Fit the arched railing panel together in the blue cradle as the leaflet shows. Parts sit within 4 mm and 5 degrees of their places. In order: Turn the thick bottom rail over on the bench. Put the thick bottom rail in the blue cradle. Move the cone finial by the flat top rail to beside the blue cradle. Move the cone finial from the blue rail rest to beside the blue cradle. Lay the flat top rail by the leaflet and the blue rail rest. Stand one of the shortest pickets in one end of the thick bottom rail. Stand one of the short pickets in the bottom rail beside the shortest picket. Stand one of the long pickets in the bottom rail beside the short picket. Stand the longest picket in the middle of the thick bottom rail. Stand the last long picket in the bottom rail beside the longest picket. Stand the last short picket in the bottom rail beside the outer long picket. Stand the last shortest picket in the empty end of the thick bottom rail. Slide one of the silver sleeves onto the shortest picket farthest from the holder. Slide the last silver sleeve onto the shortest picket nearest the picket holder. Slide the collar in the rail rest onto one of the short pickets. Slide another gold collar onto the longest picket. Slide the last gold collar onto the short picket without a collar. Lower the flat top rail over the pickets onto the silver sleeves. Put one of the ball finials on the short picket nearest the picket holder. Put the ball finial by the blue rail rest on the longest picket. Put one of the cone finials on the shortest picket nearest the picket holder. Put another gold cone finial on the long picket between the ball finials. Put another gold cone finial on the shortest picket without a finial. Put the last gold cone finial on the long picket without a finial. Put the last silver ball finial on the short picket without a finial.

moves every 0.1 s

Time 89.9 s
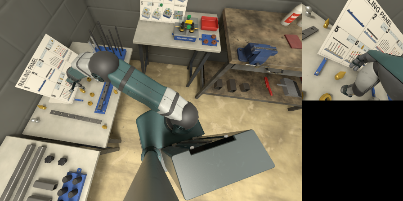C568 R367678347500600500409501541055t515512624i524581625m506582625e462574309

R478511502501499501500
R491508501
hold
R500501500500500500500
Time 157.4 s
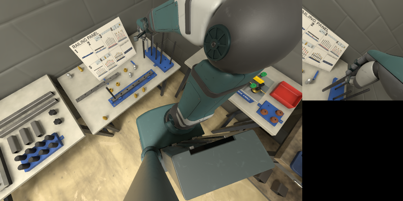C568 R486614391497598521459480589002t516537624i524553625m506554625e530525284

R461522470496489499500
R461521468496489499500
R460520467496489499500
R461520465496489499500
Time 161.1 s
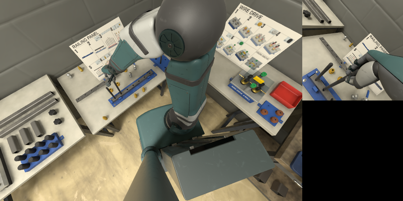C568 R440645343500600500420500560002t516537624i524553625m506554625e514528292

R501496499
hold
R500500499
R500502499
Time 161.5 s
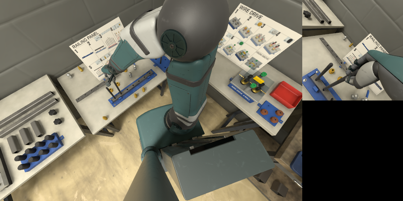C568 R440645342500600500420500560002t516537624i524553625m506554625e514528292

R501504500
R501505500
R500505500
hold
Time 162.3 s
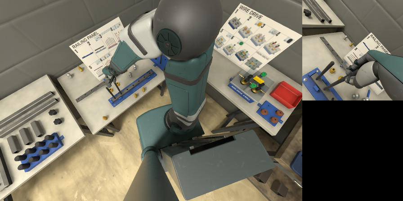C568 R440647342500600500420500560002t516536624i524554625m507554626e513529293

R503508496500499500500
R504510494
R503509495
R502506496
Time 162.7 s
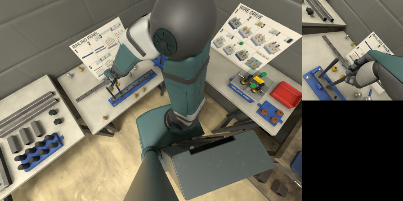C568 R442651341500600500420500559003t516536625i524553625m507554626e511529294

hold
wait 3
Rt500509497i499495498m499495497
Rt500503499i500498499m500498499
Rt500499500i500501500m500501500
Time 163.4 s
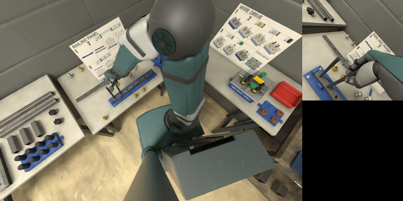C568 R442651340500600500420500559003t516536625i525553625m506554625e511529294

Rt500497500i500504500m500503500
Rt500495500i500505500m500505500
R500500500t500484499i501518500m500517499
Rt500488500i499516500
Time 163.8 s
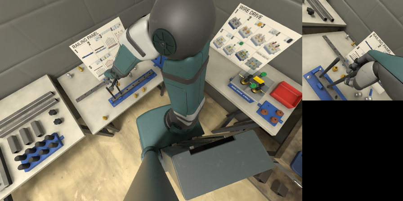C568 R442651340500600500420500559016t515529625i525561625m507561625e511529294

Rt500493500i499511500m500510500
hold
hold
Ri500499500
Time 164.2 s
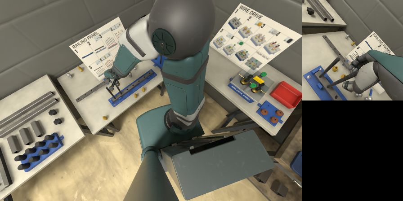C568 R442651340500600500420500559034t515522625i524572625m507571625e511529294

hold
hold
hold
R500486500t500494500i500506500m500506500
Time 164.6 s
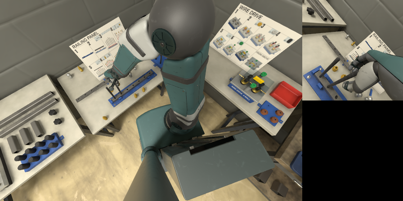C568 R442651340500600500420500559034t515522625i524571625m507571625e511529294

R500472500
R502465501
R505470503500501500500i500502500
R516480513500505500500
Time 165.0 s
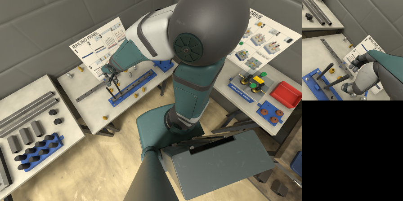C568 R442641341500600500420500560045t515517625i524576625m507577625e519527288

R529489522500508499500
R540493530501511499500
R546495535501513499500
R549495537501514499500
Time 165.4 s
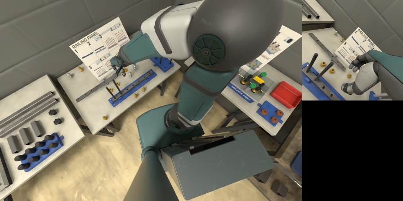C568 R456636351500600501429500571045t515516625i524577625m507577625e525526285

R551496538501515498500
R552496538501515498500
R552497539501515498500
R552497539501515498500
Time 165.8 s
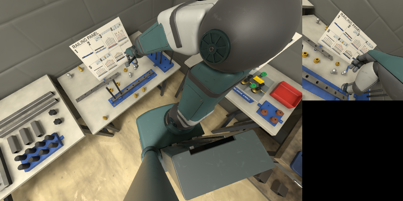C568 R475634366502600501445500584045t515516625i524577625m507577625e528525285

R552497538500515499500
R553497538501516499500
R554497538501516499500
R553497538501515500500
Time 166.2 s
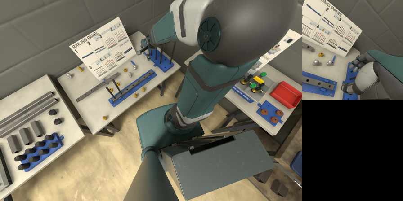C568 R495633381503600501465500594045t515516625i524577625m507577625e529526289

R553497537500515500500
R554497537500515500500
R554497537500515500500
R554498536500515501500
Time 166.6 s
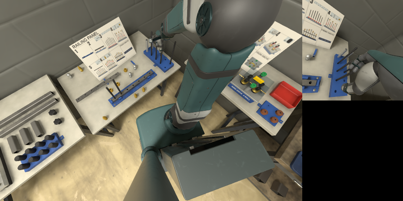C568 R512631393502600500482501598045t515516625i524577625m507577625e530527296

R554498536501514501500
R553498535501513501500
R549499533501512501500
R538504525501509500500
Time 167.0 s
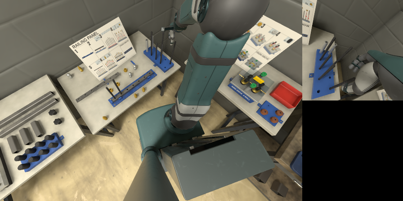C568 R534630409500600500504500600045t515516625i524577625m507577625e534530306

R525507515501505500500
R513506507
hold
R502500500500500500500
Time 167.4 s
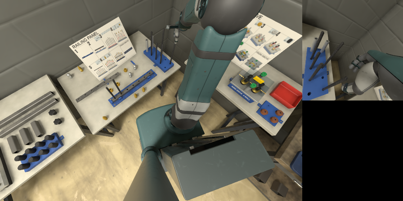C568 R540632413500600500508500600045t515516625i524577625m507577625e535531311

R501500500
hold
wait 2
R500507500t500506500i500495500m500495500
R501516501
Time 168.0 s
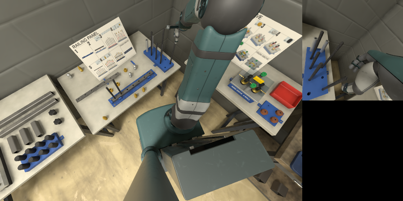C568 R540632413500600500508500600045t515517625i524577625m507577625e536532311

R501526501t500506500i500495500m500495500
R500530501t500505500i500495500m500495500
R500527500t500505500i500495500m500495500
R500520500t500504500i500495500m500495500
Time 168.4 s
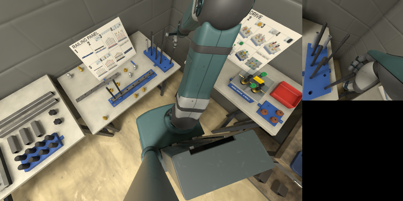C568 R540644414500600500508500600030t516524625i524569625m507569625e536535317

R500511499t500505500i500495500m500495500
Rt499505500i500495500m500495500
Rt499505500i500494500m500495500
R500500500t500505500i500494500m500494500
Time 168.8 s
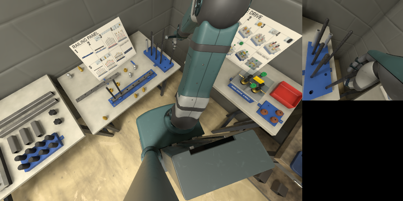C568 R540647414500600500508500600018t515530625i524563626m506563626e536536319

Rt500505500i500494500m500495500
Rt500505500i500494500m500494500
Rt500505500i500494500m500494500
Rt500506500i500494500m500494500
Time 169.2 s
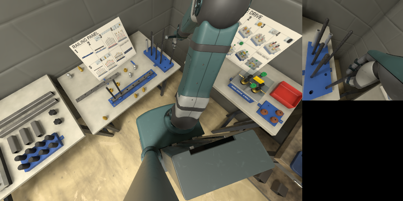C568 R540647414500600500508500600006t515535625i524556626m507557626e536536319

Rt500503499i499498499m500499499
Rt500507497i499498498m500498497
Rt501511496i499497498m499496497
Rt501510497
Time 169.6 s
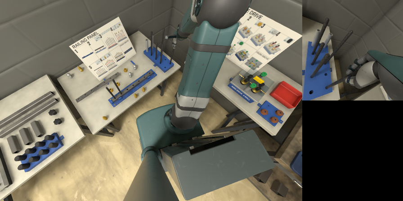C568 R540647414500600500508500600004t515536625i524554625m507557625e536536319

Rt501508498
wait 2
R500498500
R500497500
R501494500
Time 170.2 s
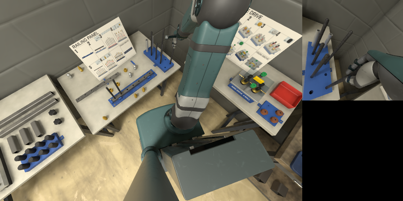C568 R540647414500600500508500600003t515537624i524555625m506556625e536535319

R501490500
R500485500
R499480500
R498477499t500509497i498495498m500495498
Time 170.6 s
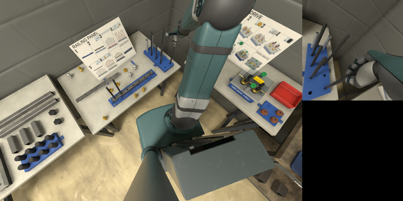C568 R540641414500600500508500600003t515537624i524555625m506556625e536534316

R496477497500499500500t500511496i498494498
R492477495500498500500
R487479492500497500500
R479483487500495500500m500494497
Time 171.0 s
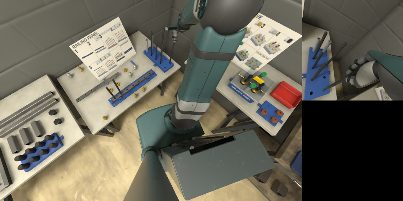C568 R537632412500600500506500600002t515538624i524554625m506556625e535531309

R472487483500493499500
R465492479500491499500
R460495476500490499500
R455498473500489500500
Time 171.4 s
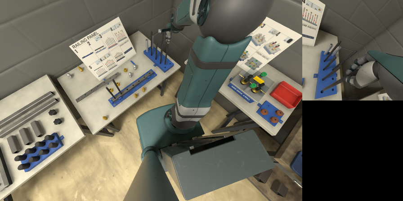C568 R525629403502600501494499600003t515538624i524554625m506556625e532528301

R452499471499488500500
R451501470499487500500
R450502470500486500500
R450502470500486500500
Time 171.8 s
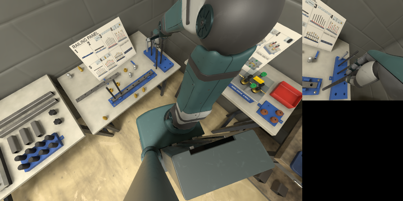C568 R506629392502600501477500597002t515538624i524554625m506556625e530526293

R449502469499486500500
R449502469499486501500
R449503469500487501500
R450503469500487501500
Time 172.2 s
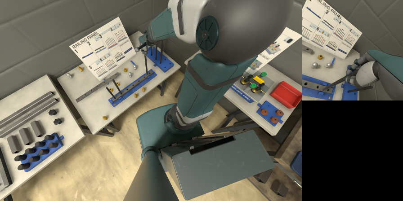C568 R487630380502600501458500591002t515538624i524554625m506556625e528526288

R450504469499487501500
R450505469499487501500
R451505469499487501500
R454504470499488501500
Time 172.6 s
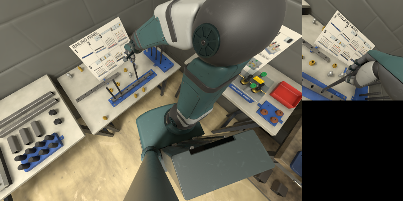C568 R469632368502600501442500582002t515538624i524554625m506556625e526526288

R457504472499489501500
R462504475499490501500
R468504478499492501500
R475503483499494501500
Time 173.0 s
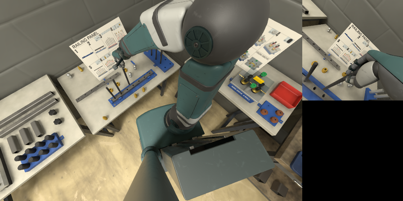C568 R454634358501600500432501573003t515538624i524554625m506556625e523526289

R481501488500496501500
R488500492500497501500
R493500495
R496500497
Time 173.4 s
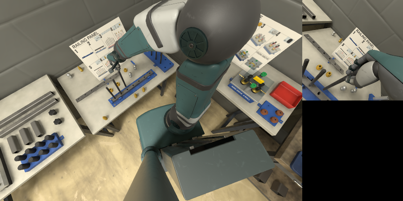C568 R449635355500600500428500570003t515538624i524554625m506556625e521526289

hold
hold
hold
R502500497
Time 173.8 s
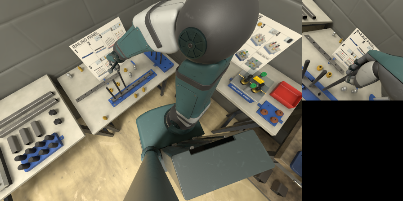C568 R448635354500600500428500570002t515538624i524554625m506556625e521527289

R504502495
R506503493
R506503492
R505503493
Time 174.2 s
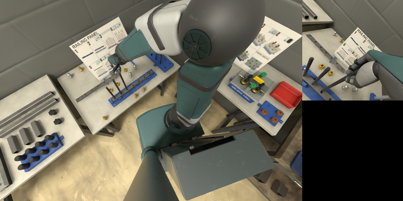C568 R450636352500600500428500570002t515538624i524554625m506556625e522526288

R504503495500499500500
R503505497
R501506499
R500506500
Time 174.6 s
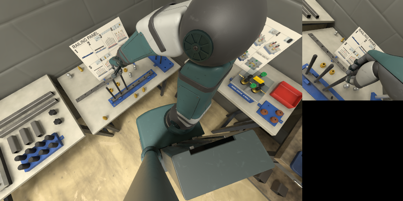C568 R451638350500600500428500569002t515538624i524554625m506556625e522526288

R500505500
hold
hold
R501500500
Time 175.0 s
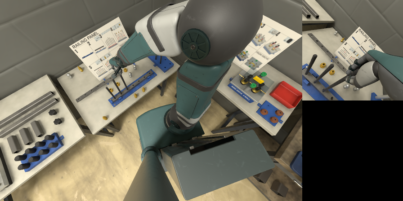C568 R451639351500600500428499569002t515538624i524554625m506556625e521526289

R501497500
R500496500
R499496500
hold
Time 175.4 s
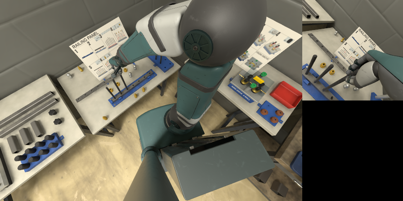C568 R451638351500600500428500569002t515538624i524554625m506556625e522526288

R500499501
R500502501
R500504500
R500505500
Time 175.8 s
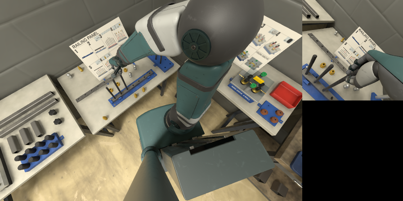C568 R451639351500600500428500569002t515538624i524554625m506556625e522526289

R500504500
hold
hold
hold
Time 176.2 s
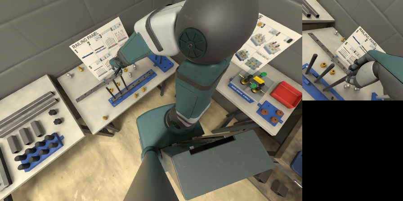C568 R451640351500600500428500569002t515538624i524554625m506556625e521526289

R502504499500500500500
R503508498
R504511498
R504509498
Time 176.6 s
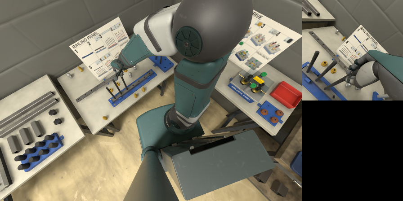C568 R452643350500600500428500569003t515538624i524554625m506556625e520527290

R503505498
hold
R500500500
hold
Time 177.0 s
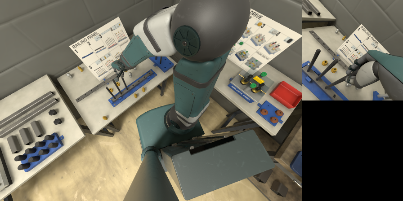C568 R453644350500600500428500569003t515537624i524554625m506556625e519527291

R500500500t500507497i499496498m500496498
Rt500503499i500499499m500499499
Rt500499500i500501500m500501500
Rt500497500i500503500m500503500
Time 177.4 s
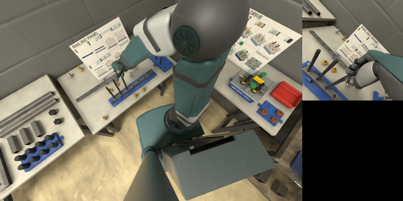C568 R452644350500600500428500569005t515536624i524555625m506557625e519527291

Rt500495500i500505500m500505500
Rt500485500i500514500m500514500
Rt500488500i500515500m500513500
Ri500511500m500509500
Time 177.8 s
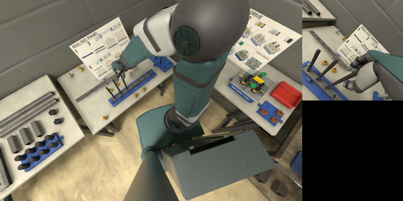C568 R452644350500600500428500569031t515524624i524569625m506570625e519527291

Ri500504500
hold
hold
Rm500499500
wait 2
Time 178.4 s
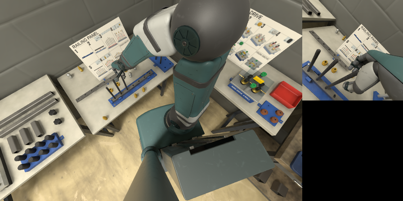C568 R452644350500600500428500569034t515522624i524571625m506571625e519527291

R500486500t501494500i500506500m500506500
R501472501
R502466501500501500500
R504470504t500498500m500502500
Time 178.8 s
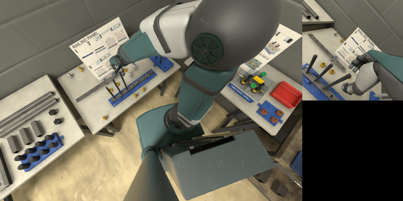C568 R453634350500600500428500570045t515517624i524577625m506577625e524526286

R512479516500504500500
R522488529501508499500
R531493539501511499500
R536494545501512498500
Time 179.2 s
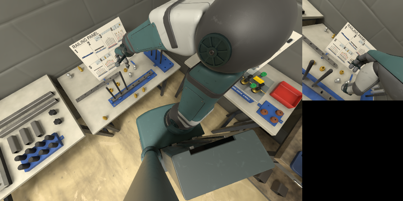C568 R462629362501600501437500577046t515516624i524577625m506577625e527525284

R538494548501512498500
R539495548501512498500
R540496548501512498500
R541496549501512499500
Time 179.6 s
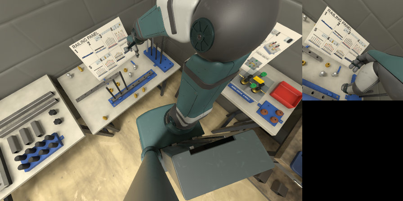C568 R475627378503600501449501586046t515516624i524577625m506577625e526526290

R541496549501512499500
R541496549501512499500
R541497549501512500500
R541497549501512500500
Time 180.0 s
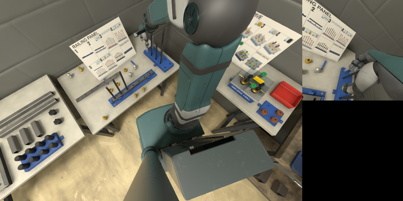C568 R491625400503600500466501594046t515516624i524577625m506577625e526528299

R541497549501512501500
R541497548500512501500
R541498548500512501500
R541498548501511501500
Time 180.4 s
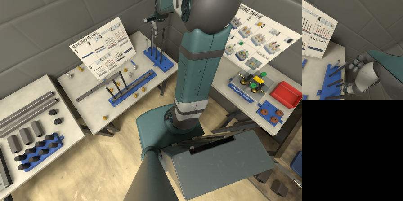C568 R507624419502600499482501598046t515516624i524577625m506577625e527532312

R540499547501510501500
R537500543501509501500
R528504532501507501500
R518507520501505501500
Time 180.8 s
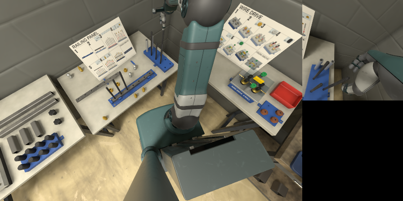C568 R519624434500600500494500600046t515516624i524577625m506577625e529538323

R509505509
R504502503
hold
hold
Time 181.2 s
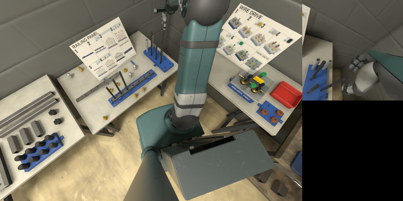C568 R520625436500600500495500600046t515516624i524577625m506577625e530539326

R501508501t500505500i500495500m500495500
R501516502
R501526502t500505500i500495500m500495500
R501530501t500504500i500495500m500495500
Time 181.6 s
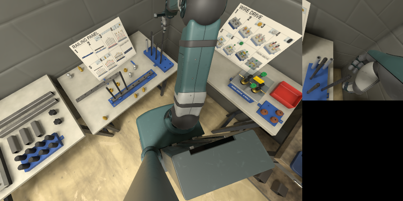C568 R521633436500600500495500600036t515521624i524572625m506572625e530541328

R501528499t500504500i500495500m500495500
R500520500i500495500m500495500
R500511500t500504500i500495500m500495500
Rt500504500i500495500m500495500
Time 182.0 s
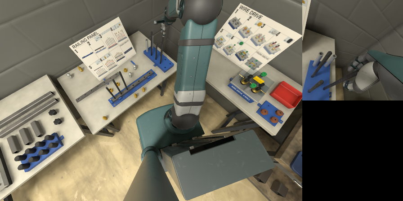C568 R521640436500600500495500600025t516525624i524565625m506565625e530544331

Rt500504500i500495500m500495500
Rt500504500i500495500m500495500
Rt500504500i500495500m500495500
Rt499504500i500495500m500495500
